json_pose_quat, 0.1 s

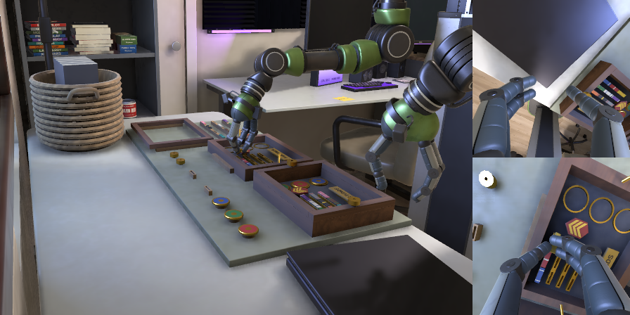R 403 -440 809, -3 -22 -97, -100 -4 4, 0, tips 0 -8 146, 12 6 145, -12 12 147. L 564 66 889, -1 0 -100, 8 -100 0, 47, tips 0 32 145, 12 -32 147, -12 -32 147. Base. Camera 1313 333 1196, -72 -61 -33, -66 75 2
{"right": {"position": [0.403, -0.440, 0.809], "rotation": [0.090, 0.717, -0.688, 0.067], "gripper": 0.000, "thumb": [0.000, -0.008, 0.146], "index": [0.012, 0.006, 0.145], "middle": [-0.012, 0.012, 0.147]}, "left": {"position": [0.564, 0.066, 0.889], "rotation": [0.000, -0.999, -0.042, 0.003], "gripper": 0.047, "thumb": [0.000, 0.032, 0.145], "index": [0.012, -0.032, 0.147], "middle": [-0.012, -0.032, 0.147]}, "base": [0.000, 0.000, 0.000]}

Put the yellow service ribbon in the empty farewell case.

{"right": {"position": [0.403, -0.440, 0.805], "rotation": [0.089, 0.714, -0.691, 0.070], "thumb": [0.000, -0.005, 0.144], "middle": [-0.012, 0.006, 0.145]}, "left": {"thumb": [0.000, 0.033, 0.145]}}
